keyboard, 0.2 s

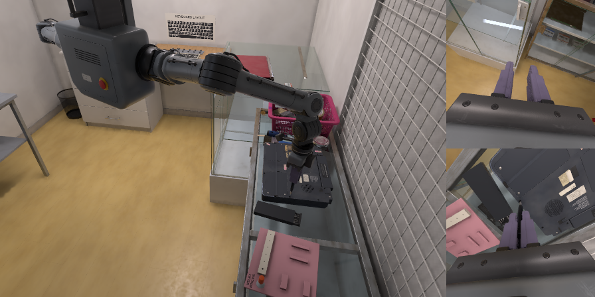R 266 674 724, 0 100 0, 59 0 81, 9. L -383 593 1592, 74 67 3, 4 0 -100, 26. Base. Camera 1758, 1 60 80, 100 -2 0

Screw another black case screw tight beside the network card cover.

R> d1 r1 q23 x8
